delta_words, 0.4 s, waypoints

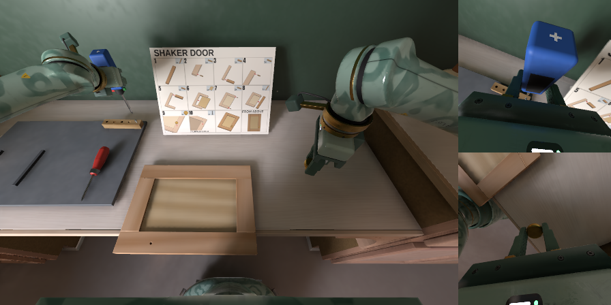R 190 328 218, 0 100 1, 34 0 94, 31. L -368 303 515, -17 56 81, 98 1 20, 42. Base. Head 0 53. Camera 1270, 0 80 60, 100 0 0

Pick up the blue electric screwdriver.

R right 0 tipaway 0 close 31 L right 1 down 10 near 2 tipaway 0 close 10 B500500500
